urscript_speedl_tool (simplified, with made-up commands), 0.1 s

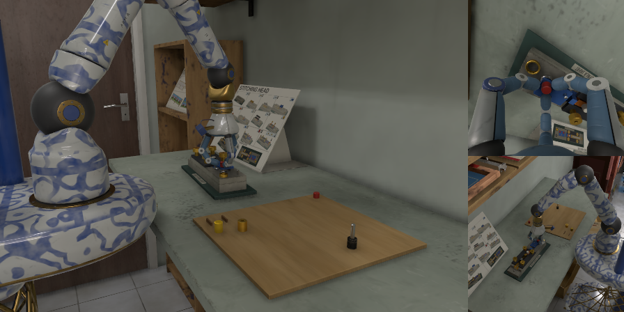R -33 277 1012, 0 100 0, -41 0 91, 22, tips 0 -19 132, 16 9 132, -16 9 132. Base. Camera 351, 0 24 97, 100 1 0

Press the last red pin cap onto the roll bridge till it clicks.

speedl(in_tool([-0.063, -0.067, -0.079, 0.00, 0.00, 0.09]), a=5)
rq_move(208)
set_thumb([0.000, -0.009, 0.000])
set_index([0.011, 0.005, 0.000])
set_middle([-0.010, 0.009, 0.000])
set_base([0.000, 0.000, 0.00])
